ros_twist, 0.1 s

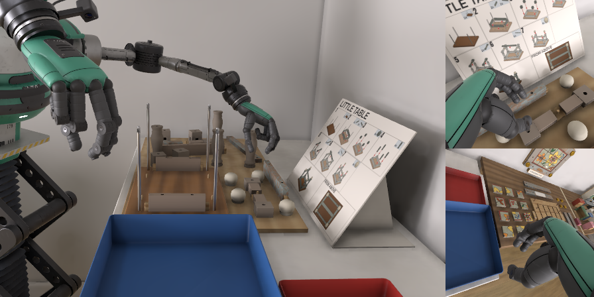R 544 -435 306, 2 0 -100, 94 -33 2, 31, tips 15 24 124, 24 70 125, 6 70 126, -10 40 66, -21 39 59. L 664 239 135, 8 -41 -91, -99 -16 -2, 29, tips 15 -25 124, 24 -69 126, 6 -69 126, -10 -40 66, -22 -39 60. Base. Camera 840 -911 459, -23 93 -27, 97 25 4

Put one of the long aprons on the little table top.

right_twist: {linear: {x: 0.000, y: 0.000, z: 0.000}, angular: {x: 0.00, y: 0.00, z: 0.00}}
right_gripper: {position: 0.031}
right_thumb: {thumb_x: 0.000, thumb_y: 0.000, thumb_z: 0.000}
right_index: {index_x: 0.000, index_y: 0.000, index_z: 0.000}
right_middle: {middle_x: 0.000, middle_y: 0.000, middle_z: 0.000}
right_ring: {ring_x: 0.000, ring_y: 0.000, ring_z: 0.000}
right_little: {little_x: 0.000, little_y: 0.000, little_z: 0.000}
left_twist: {linear: {x: 0.118, y: 0.146, z: -0.109}, angular: {x: -0.28, y: -0.03, z: 0.57}}
left_gripper: {position: 0.029}
left_thumb: {thumb_x: 0.000, thumb_y: 0.000, thumb_z: 0.000}
left_index: {index_x: 0.000, index_y: 0.000, index_z: 0.000}
left_middle: {middle_x: 0.000, middle_y: 0.000, middle_z: 0.000}
left_ring: {ring_x: 0.000, ring_y: 0.000, ring_z: 0.000}
left_little: {little_x: 0.000, little_y: 0.000, little_z: 0.000}
cmd_vel: {linear: {x: 0.000, y: 0.000}, angular: {z: 0.00}}
